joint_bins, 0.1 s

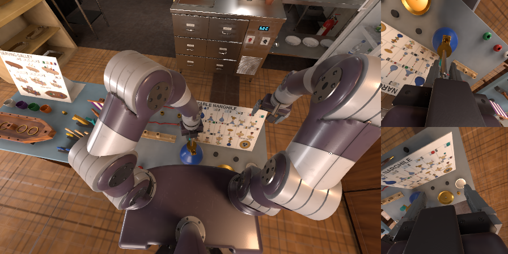R joints 22 -2 29 108 0 37 -1, 378 -318 396, 13 -5 -99, -36 -93 0, 94. L joints -35 10 31 114 0 25 -131, 311 9 300, 0 -1 -100, -25 97 -1, 28. Torso joints 778. Base. Camera 7 1 936, 49 2 -87, 4 -100 0

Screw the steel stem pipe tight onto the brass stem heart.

128 128 128 128 128 128 128 255 129 128 128 128 129 129 169 77 128 128 128 128
